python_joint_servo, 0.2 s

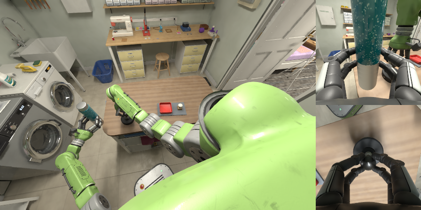R joints -14 27 18 55 136 126 97, 598 -70 96, 0 0 -100, 61 79 0, 14, tips 19 -15 145, 18 15 145, -18 16 145, -18 -16 145. L joints 16 -11 32 64 112 -72 16, 612 121 201, 70 -71 0, -71 -70 0, 51, tips 19 32 146, 18 -34 146, -18 -34 146, -18 33 146. Torso joints 832. Base. Head -34 54. Camera 96 -40 819, 48 -33 -81, -56 -83 0
right.servo_j([-0.243, 0.479, 0.319, 0.963, 2.369, 2.191, 1.697])
right.gripper.move(0.014)
right.move_thumb(0.019, -0.015, 0.145)
right.move_index(0.018, 0.015, 0.145)
right.move_middle(-0.018, 0.016, 0.145)
right.move_ring(-0.018, -0.016, 0.145)
left.servo_j([0.280, -0.186, 0.566, 1.124, 1.957, -1.261, 0.274])
left.gripper.move(0.051)
left.move_thumb(0.019, 0.032, 0.146)
left.move_index(0.018, -0.034, 0.146)
left.move_middle(-0.018, -0.034, 0.146)
left.move_ring(-0.018, 0.033, 0.146)
torso.move(0.832)
base.move(0.000, 0.000, 0.000)
head.move(-0.597, 0.946)

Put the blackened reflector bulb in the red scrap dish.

right.servo_j([-0.243, 0.458, 0.368, 0.927, 2.377, 2.178, 1.208])
right.gripper.move(0.000)
right.move_thumb(0.018, 0.009, 0.132)
right.move_index(0.018, -0.019, 0.125)
right.move_middle(-0.018, -0.019, 0.125)
right.move_ring(-0.018, 0.019, 0.124)
left.servo_j([0.280, -0.188, 0.568, 1.126, 1.957, -1.261, 0.276])
left.gripper.move(0.036)
left.move_thumb(0.019, 0.006, 0.137)
left.move_index(0.017, 0.007, 0.129)
left.move_middle(-0.019, 0.007, 0.129)
left.move_ring(-0.019, -0.007, 0.131)
